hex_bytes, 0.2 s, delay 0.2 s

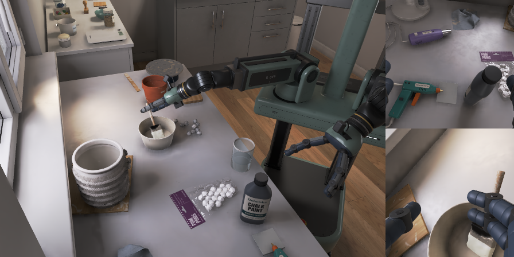R -144 700 1002, -81 57 11, 38 38 84, 53, tips 0 -42 145, 12 28 147, -12 28 147. L 310 569 559, -70 63 -33, -43 0 90, 126, tips 0 75 145, 12 -74 147, -12 -74 147. Camera 853, 2 62 78, 100 -3 0

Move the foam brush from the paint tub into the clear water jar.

82D8AA7B47627EA88AB4A80080F7FF8007F17F98008008007DE7C47B18067F67FD000800800800800800800800800800
